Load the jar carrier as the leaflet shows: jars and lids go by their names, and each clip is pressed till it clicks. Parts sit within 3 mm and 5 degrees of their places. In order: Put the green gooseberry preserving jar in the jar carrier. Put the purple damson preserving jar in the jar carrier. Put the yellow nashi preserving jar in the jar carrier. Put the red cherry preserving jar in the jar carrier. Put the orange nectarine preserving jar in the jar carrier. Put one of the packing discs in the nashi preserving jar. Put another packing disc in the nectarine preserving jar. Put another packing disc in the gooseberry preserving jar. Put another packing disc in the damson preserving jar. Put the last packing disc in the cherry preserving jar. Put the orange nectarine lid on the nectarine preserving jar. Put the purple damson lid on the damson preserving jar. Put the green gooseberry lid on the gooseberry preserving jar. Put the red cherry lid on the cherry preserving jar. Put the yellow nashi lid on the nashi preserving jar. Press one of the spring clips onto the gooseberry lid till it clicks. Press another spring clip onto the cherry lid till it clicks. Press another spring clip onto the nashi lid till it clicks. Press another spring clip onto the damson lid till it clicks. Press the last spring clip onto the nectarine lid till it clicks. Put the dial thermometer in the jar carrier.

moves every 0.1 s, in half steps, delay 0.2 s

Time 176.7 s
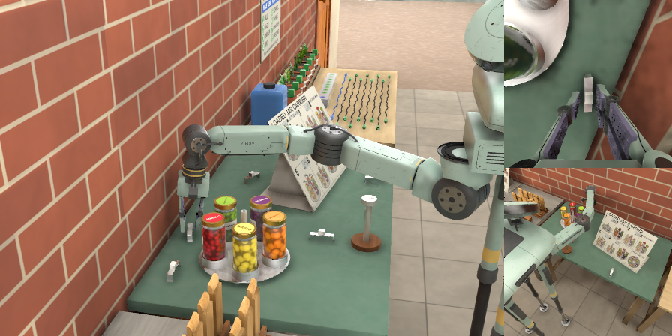C524 R454701617488599499401488491026e550650633

hold
hold
hold
hold
hold
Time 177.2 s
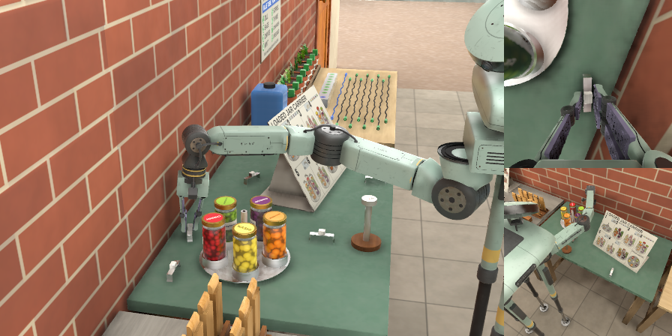C524 R454701617488599499401488491014e549650632

hold
hold
hold
hold
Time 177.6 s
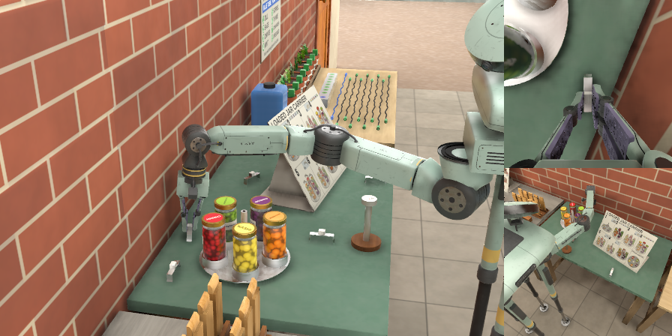C524 R454701617488599499401488491013e549650632

R503476499500502500500
R503450497
R509422492501506498500
R516408484499510496500
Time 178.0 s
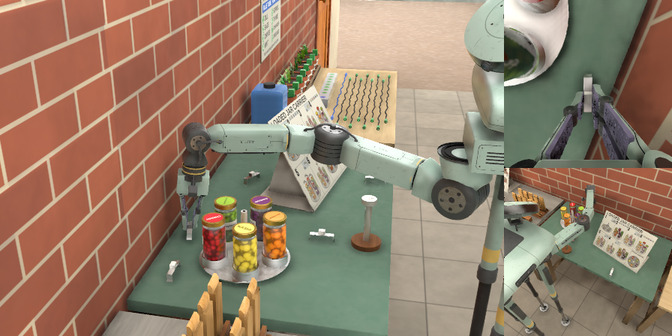C524 R454696617488599499401488492013e550647632

R525402475499512496500
R535402470500516494500
R544406468498520493500
R551414466498520493500
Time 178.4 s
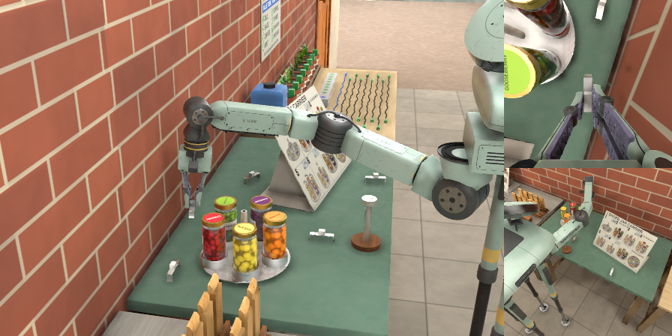C524 R459676612491600500400491502013e551637629

R566432467499522491500
R574452467499524489500
R566478473499522489500
R548500482499516491500
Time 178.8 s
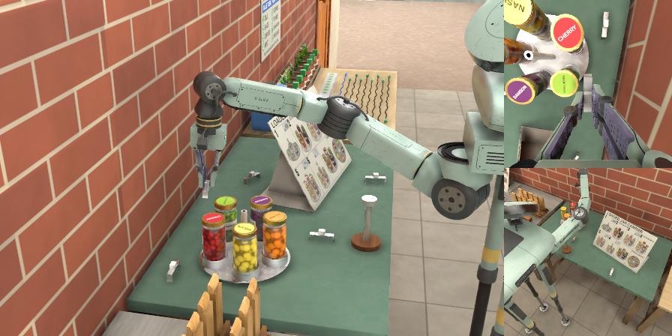C524 R473661605496600500402496518013e556628632

R529508489499510496500
R512504496499506497500
hold
hold
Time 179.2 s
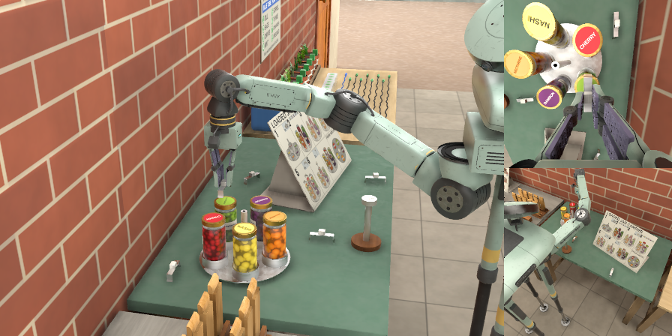C524 R480661602499600500403499526013e559627635

hold
hold
hold
R500512500
R499526502
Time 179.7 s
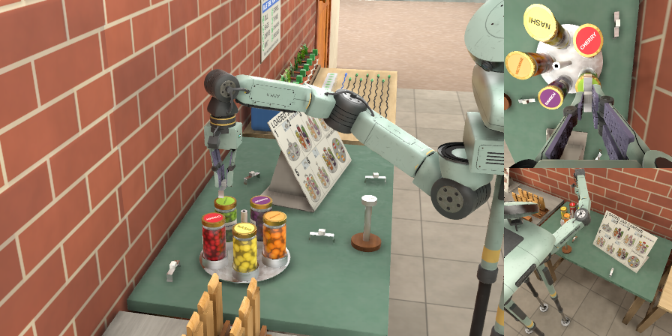C524 R480661602500600500404500527013e559627635

R499532502
R499532502
R500530500
R500530500
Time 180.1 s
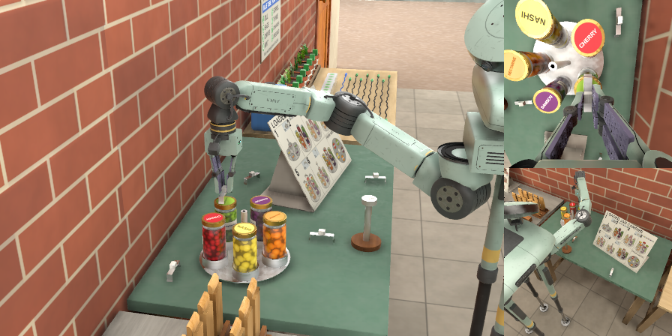C524 R480667602500600500404500527013e559630637

R500530500
R500526500
R502522501
R500528500
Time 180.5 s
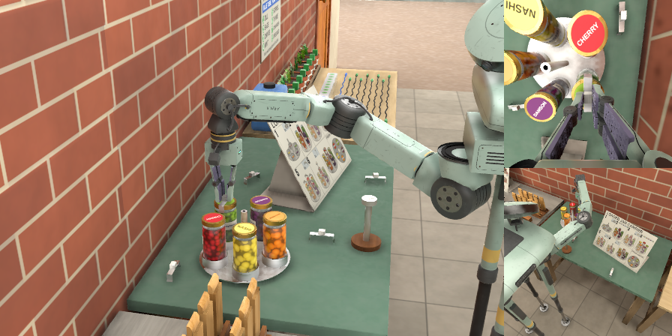C524 R480672602500600500404500527013e559632639

hold
hold
hold
hold
hold
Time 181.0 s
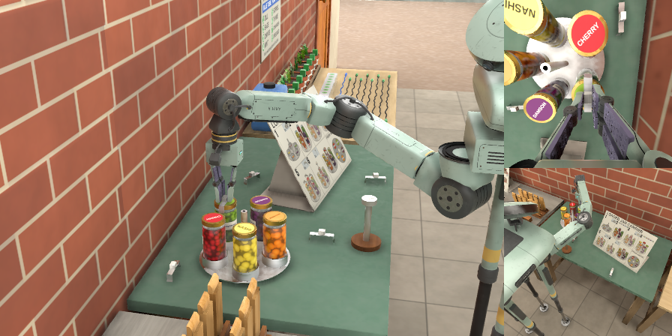C524 R480672602499600500404499527013e560632639

R499518502
R499510502
R500504500
R500498500
R500496500
R500494500
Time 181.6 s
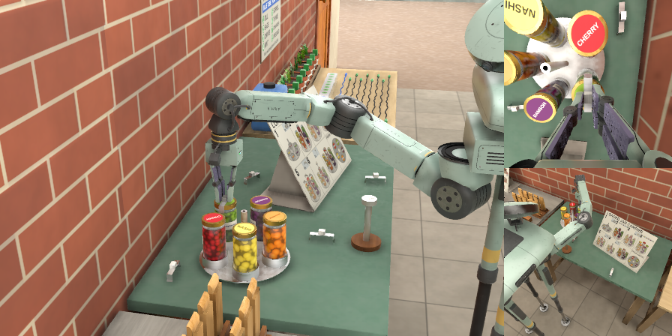C524 R480672602499600500404499527013e560632639

hold
hold
hold
R502500501
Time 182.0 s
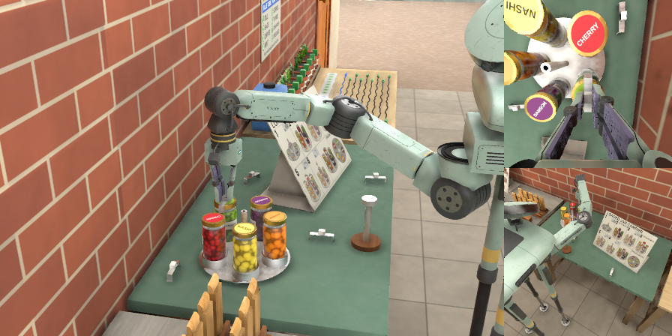C524 R479672602500600500404500527013e559632639

R502504501500498500513
hold
hold
hold
R500496500
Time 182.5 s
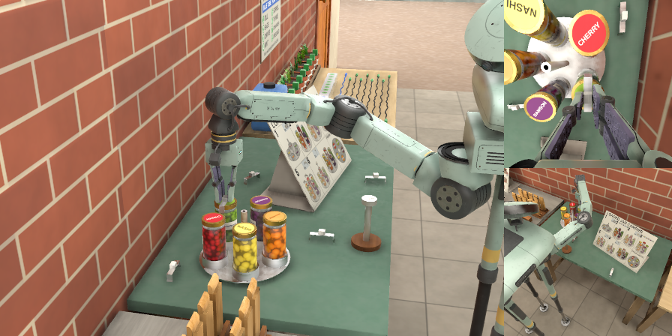C524 R480672602500600500403500526022e560632639

R498476499
R494454492500500500514
R475444467501498503500
R454450441501496503500
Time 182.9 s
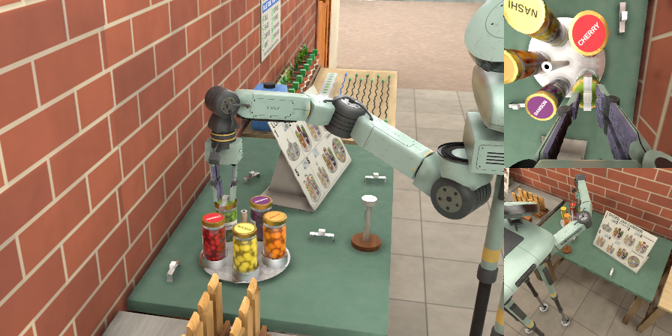C524 R480670602500600500403500526026e559631638

R442468420501496503500
R440490409501494504500
R436514405503494505500
R440534415503494505500
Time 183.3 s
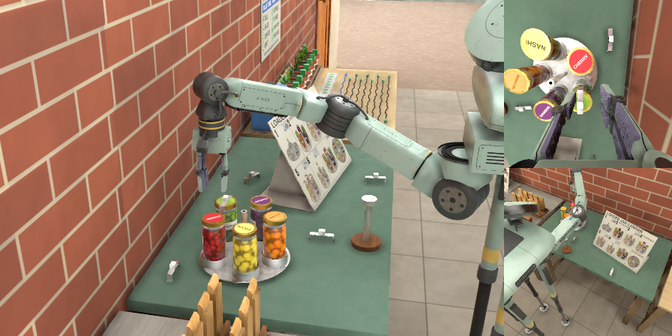C524 R471660591499600500403499524040e552627624

R442558428503494505500
R446580446501496504500
R452594467501498504500
R459596484501498504500
